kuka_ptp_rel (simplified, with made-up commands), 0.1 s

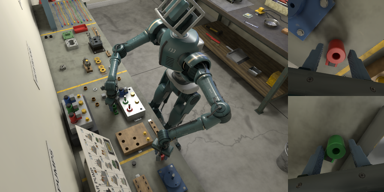R joints 74 5 -88 65 -105 84 -68, 511 11 36, 0 -1 -100, -78 -62 1, 52. L joints 98 79 -122 96 90 -66 49, 392 465 36, -1 -1 -100, 52 -85 0, 52. Torso joints 443. Base. Camera 726 898 1160, -30 -59 -75, -90 44 1

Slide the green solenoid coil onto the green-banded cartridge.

R: PTP_REL {A1 0.00, A2 -0.10, A3 0.00, A4 -0.19, A5 0.02, A6 0.00, A7 -0.09}
L: PTP_REL {A1 -0.03, A2 -0.08, A3 -0.02, A4 -0.14, A5 0.09, A6 0.04, A7 -0.08}
